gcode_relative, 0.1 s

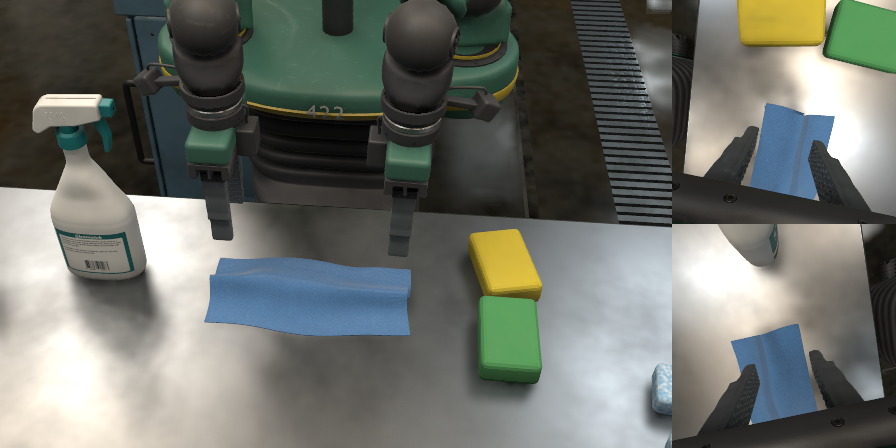R 462 -89 104, 0 0 -100, -100 0 0, 57. L 464 122 100, 0 -4 -100, 100 0 0, 57. Base. Camera 1203 131 786, -73 -9 -68, -11 99 -1

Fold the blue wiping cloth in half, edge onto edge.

T2 G91 G1 X2.9 Y1.6 Z-6.0 A-4.5 B-0.3 C0.0 S64.9
